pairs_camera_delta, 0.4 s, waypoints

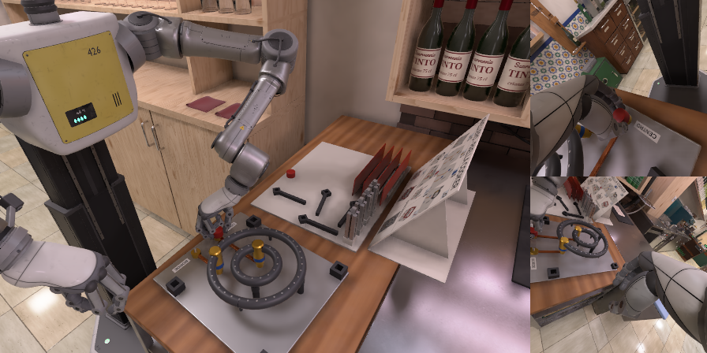R -269 204 524, 5 82 57, 100 -6 0, 32, tips 15 27 134, 26 76 135, 7 75 135, -11 43 71. L -132 150 903, 4 83 55, 94 -21 25, 23, tips 15 -31 134, 26 -70 135, 7 -71 135, -11 -47 60. Base. Camera 676, -5 -82 -58

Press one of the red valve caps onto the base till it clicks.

R: position x=+0 y=+0 z=+0 grip=+1 thumb thumb_x=+0 thumb_y=-1 thumb_z=+0 index index_x=+0 index_y=+1 index_z=+0 middle middle_x=+0 middle_y=+1 middle_z=+0 ring ring_x=+0 ring_y=+0 ring_z=+0 | L: position x=+0 y=+2 z=+1 rotation rx=+0.2 ry=+0.0 rz=+0.0 grip=-15 thumb thumb_x=-1 thumb_y=-21 thumb_z=-7 index index_x=-2 index_y=+10 index_z=-3 middle middle_x=-1 middle_y=+10 middle_z=-4 ring ring_x=+0 ring_y=+1 ring_z=+0 | base forward=+0 left=+0 turn_left=+0.0
